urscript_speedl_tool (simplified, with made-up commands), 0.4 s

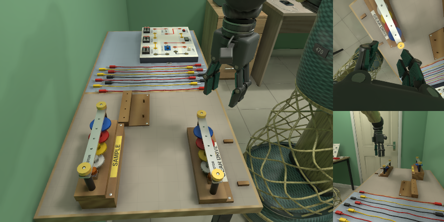R 144 315 446, -1 100 -1, -73 0 68, 60. Camera 499, 0 65 76, 100 -1 0

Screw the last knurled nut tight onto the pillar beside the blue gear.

speedl(in_tool([-0.018, -0.065, -0.055, 0.00, 0.01, -1.06]), a=5)
rq_move(117)
